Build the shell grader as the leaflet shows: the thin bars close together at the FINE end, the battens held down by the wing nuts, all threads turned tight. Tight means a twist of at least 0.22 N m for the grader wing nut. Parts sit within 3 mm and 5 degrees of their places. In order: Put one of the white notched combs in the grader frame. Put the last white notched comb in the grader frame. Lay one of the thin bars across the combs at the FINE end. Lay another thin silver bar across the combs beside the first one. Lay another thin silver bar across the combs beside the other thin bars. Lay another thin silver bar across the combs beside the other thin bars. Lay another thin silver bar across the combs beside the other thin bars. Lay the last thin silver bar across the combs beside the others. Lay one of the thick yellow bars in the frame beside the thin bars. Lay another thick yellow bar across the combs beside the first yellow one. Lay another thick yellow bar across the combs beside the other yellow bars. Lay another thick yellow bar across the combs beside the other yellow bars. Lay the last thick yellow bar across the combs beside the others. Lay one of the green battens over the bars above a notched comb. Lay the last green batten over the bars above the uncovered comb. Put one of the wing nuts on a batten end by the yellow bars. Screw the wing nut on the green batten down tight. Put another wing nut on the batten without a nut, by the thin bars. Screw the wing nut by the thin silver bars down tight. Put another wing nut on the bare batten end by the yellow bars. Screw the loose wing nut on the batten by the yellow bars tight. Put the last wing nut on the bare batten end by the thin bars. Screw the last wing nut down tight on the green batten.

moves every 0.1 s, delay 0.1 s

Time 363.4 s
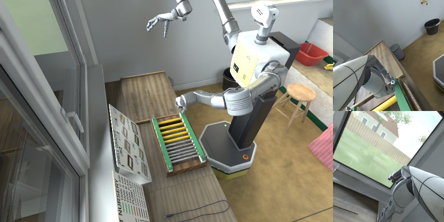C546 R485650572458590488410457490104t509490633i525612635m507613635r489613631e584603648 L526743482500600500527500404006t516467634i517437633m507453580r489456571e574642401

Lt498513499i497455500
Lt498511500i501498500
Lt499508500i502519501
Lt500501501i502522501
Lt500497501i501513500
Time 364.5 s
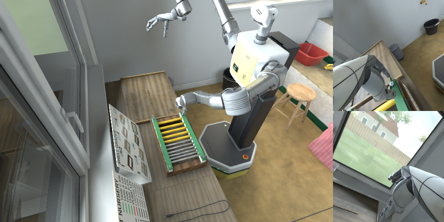C546 R485650573458590488410457490104t509490633i525612635m507613635r489613631e585604648 L527745484500600500526500403025t514478634i517420636m507453580r489456571e573643402

hold
L502500500500491500500e507516490
L502500500500481500500
L502500499501477501500
L502499498501483501500
hold
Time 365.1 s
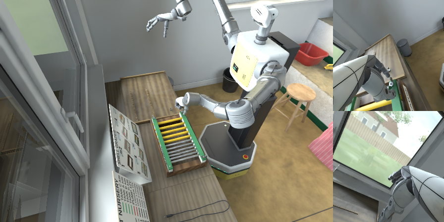C546 R485650572458590488410457490104t509490633i525612635m507613635r489613631e585604648 L527745484500600500550500414025t514478634i517420636m507453580r489456571e580658393

hold
Lt500499500i499503500
Lt501496500i500506500
Lt501492500i500509500
Lt502490500
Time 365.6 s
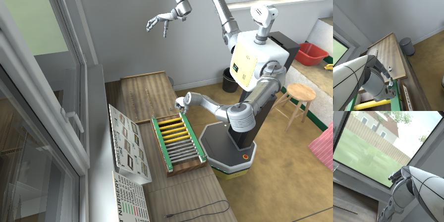C546 R485650573458590488410457490104t509490633i525612635m507613635r489613631e585604648 L527745484500600500551500414018t514474635i517426636m507453580r489456571e581659393

L501499500i500507500
Li500506500
Lt500498500i500503499
Lt501489497i502513496m500500499r500500499
Lt500498500i500501500m500500501r500500501
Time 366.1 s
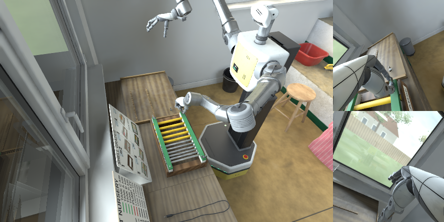C546 R485650573458590488410457490104t509490633i525612635m507613635r489613631e585604648 L527745484500600500551500414004t516465634i517436635m507453580r489456571e581659393

L502500500500508500500t500498499i500503499m500501500r499500500
L502500500500520500500t500491498i501510497m500500498r500500498
L501500499500525500500t501489496i503513495m500500496r500500497e475451529
L500499499499524500500t500491497i502512496r500500497e482473522
L500499500499522501500t501490497i502513496m500500497r500500497
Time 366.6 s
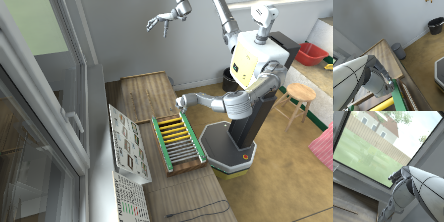C546 R485650573458590488410457490104t509490633i525612635m507613635r489613631e584604648 L527745484500600500523500403003t516462633i517434635m507453577r489456569e574644401

L501499501500520500500t501488496i503516495m500500497r500500497
L501499500500516500500t501485495i503519494m500500497r500500497
Lt501485496i503519494m500500497r500499497
Lt501487496i503518494m500500497r500499497
Lt501489497i503517495m500500497r500499497
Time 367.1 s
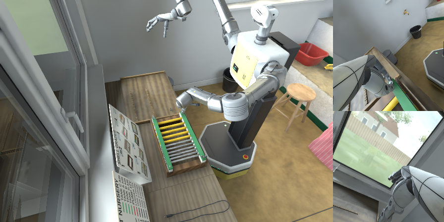C546 R485650572458590488410457490104t509490633i525612635m507613635r489613631e585604648 L527745484500600501504501400003t517462634i516433636m507452573r489456564e573650400

Lt500491497i502513496m500500497r500499497
Lt500493498i502512497
Lt499500499i501505498m500500502r500501502
Lt498510500i500494499m500501506r500502507
Lt498515500i500489499m500500505r500501509
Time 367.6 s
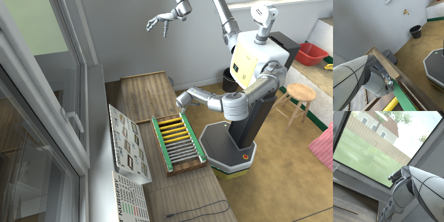C546 R485650573458590488410457490104t509490633i525612635m507613635r489613631e585604648 L527745484500600500504500400005t516464633i516432635m507453573r489456564e573650401

Lt497516501i500488500m500502505r500501506
L500498500500502500500t497514501i500490500m500501504r500500504
Lt499506500i500497500m499500504
Lt500499500i500501500
hold
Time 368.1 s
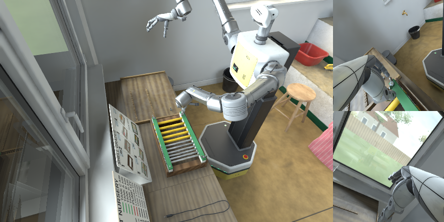C546 R485650573458590488410457490104t509490633i525612635m507613635r489613631e585604648 L527745484500600500502500400027t514480634i516419635m506454579r489457571e573650401

Lm500499501
hold
hold
L501494499
L501488499t500499500i500501500
L502480500t501495500i500505500e502487500
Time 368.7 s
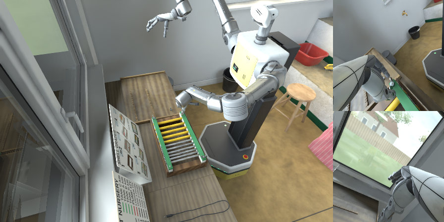C546 R485650573458590488410457490104t509490633i525612635m507613635r489613631e585604648 L527743484500600500502500400025t514478634i516421635m506453580r489457571e574649400

L502475501500499500500t501492500i500508500
L500479501500495500500t502490500i500510500
L499487502500490500500t500499500i500503500
L497496503500485500500t501490497i501511497m500500498r500500499
L496501504500483500500t500501500i500501500m501500500r501500500
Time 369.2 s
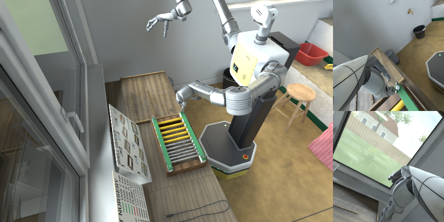C546 R485650573458590488410457490104t509490633i525612635m507613635r489613631e585604648 L526735485500600500516500401010t515468634i517431635m507453580r489457571e575639401

L497503505500482500500t500498501i499502501m500500501r501500500e494483511
L499503505500482500500i500500501m500500501r500500501e499503500
L500503505501483500500t500497500
L499504504501483501500t502484495i503516495m500500498r499500498
L497503503500483501500t500498500i499501500m499500500r500500499
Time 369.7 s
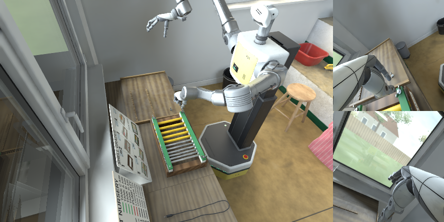C546 R485650573458590488410457490104t509490633i525612635m507613635r489613631e585604648 L524736488501600500543499410005t516465634i517434635m507453580r489457572e574639401

L498503504500485501500t500493498i500505498m500500499r500500499
L499502504501490501500t499507502i499492502m500500501r500500501
L499501502501494501500
L500499500500497501500i499494502
hold
